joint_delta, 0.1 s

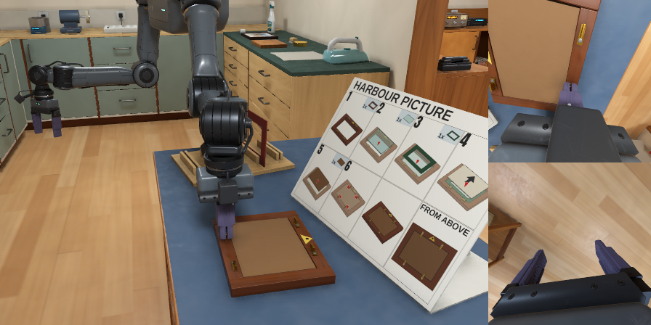R joints 4 -3 5 95 18 -95 122, 461 -269 790, 7 9 -99, 57 -82 -3, 94. L joints 12 30 73 71 -16 -103 15, 214 782 885, 0 0 -100, 97 -26 0, 2. Torso joints 471. Base. Camera 495 1423 1319, -41 -82 -39, -89 45 0

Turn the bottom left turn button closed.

L499500498501509500511498
